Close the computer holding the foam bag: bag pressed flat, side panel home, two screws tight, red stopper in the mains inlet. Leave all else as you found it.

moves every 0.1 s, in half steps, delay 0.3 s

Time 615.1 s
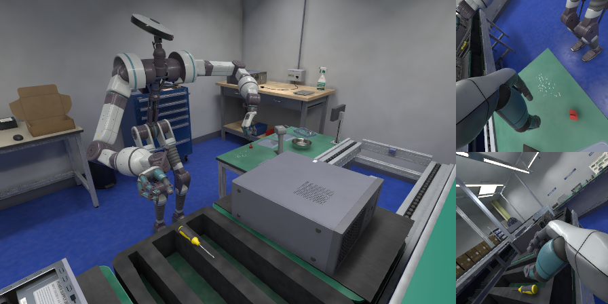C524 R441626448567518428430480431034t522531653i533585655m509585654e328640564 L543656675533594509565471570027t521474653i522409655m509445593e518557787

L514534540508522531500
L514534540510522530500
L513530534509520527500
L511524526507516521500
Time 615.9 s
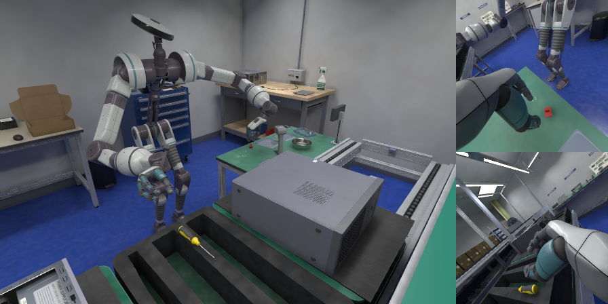C524 R441626448566518428430480431034t522531653i533585655m509585654e328640564 L546667689499599514589495546027t521474653i522409655m509445593e519578779

hold
hold
hold
hold
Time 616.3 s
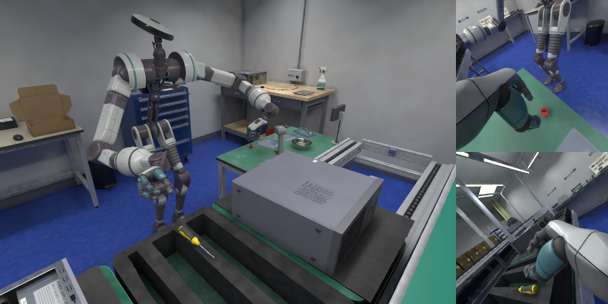C524 R441626448566518428430480431034t522531653i533585655m509585654e328640564 L546668690497599516590496544027t521474653i522409655m509445593e519580778

hold
L498510507
L495520512
L490528517500498502500
L489532519500496500500
L492532517
L494528510
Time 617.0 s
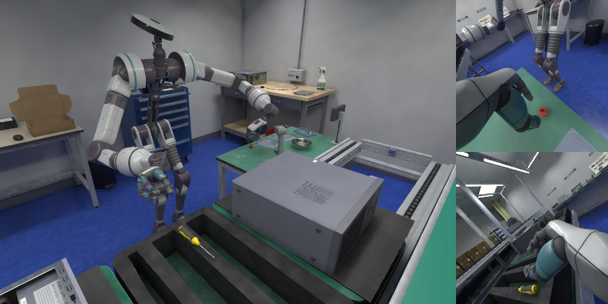C524 R441626448567518428430480431034t522531653i533585655m509585654e328640564 L545671692497599516590496544027t521474653i522409655m509445593e518580779

L497522505
L497516503
L499508502
hold
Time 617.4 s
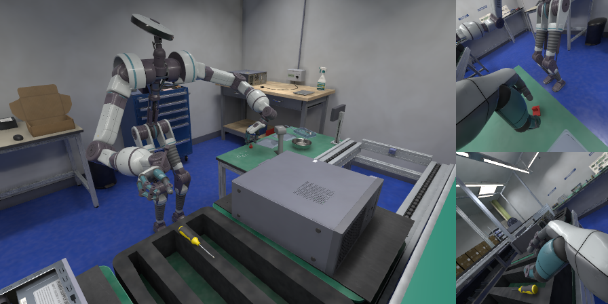C524 R441626448567518428430480431034t522531653i533585655m509585654e328640564 L544677695496599516589496546027t521474653i522409655m509445593e517581780

hold
hold
Lt500496500i500504500
Lt500494500i500505500
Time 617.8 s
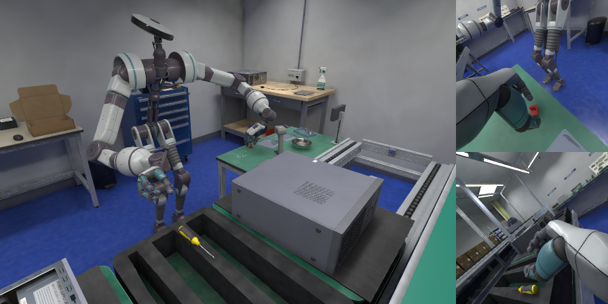C524 R441626448566518428430480431034t522531653i533585655m509585654e328640564 L543679695496599516589496546027t521474653i522409655m509445593e517581780

Li500505500
Lt500495500i501505500
Lt500496500i501505500
Lt500496500i501505500
Lt500496500i500505500
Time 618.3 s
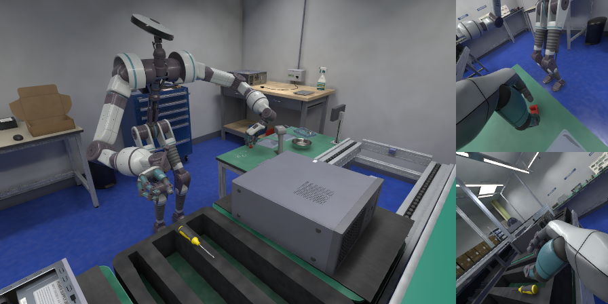C524 R441626448566518428430480431034t522531653i533585655m509585654e328640564 L543679695496599516589496546018t521469653i522415655m509445593e517581780

Lt500496500i500505500
Lt500496500i500505500
Lt500495500i501505500
Lt500495500i501505500
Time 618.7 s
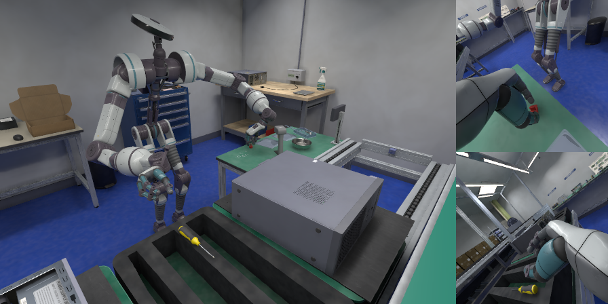C524 R441626448566518428430480431034t522531653i533585655m509585654e328640564 L543679695496599516589496546010t522464653i523421655m509445593e517581780

Lt500495500i501505500
Lt499495500i500505500
Lt499495500i500505500
Lt500495500i501505500
